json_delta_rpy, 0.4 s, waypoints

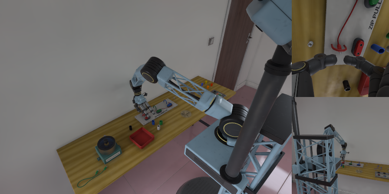R 785 74 55, -22 1 -98, -97 -11 22, 14, tips 0 -20 158, 30 124 157, 0 18 160, -30 124 158. Base. Camera -171 717 1051, 65 -48 -59, -62 -79 -5

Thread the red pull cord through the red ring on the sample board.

{"arm": {"position": {"x": -6.8, "y": -2.1, "z": -36.5}, "rotation": {"roll": -9.0, "pitch": 0.0, "yaw": -2.3}, "thumb": {"thumb_x": 0.0, "thumb_y": -0.3, "thumb_z": 0.7}, "index": {"index_x": 0.0, "index_y": 0.3, "index_z": -0.1}, "middle": {"middle_x": 0.0, "middle_y": 0.5, "middle_z": 0.1}, "ring": {"ring_x": 0.0, "ring_y": 1.1, "ring_z": -0.6}}}
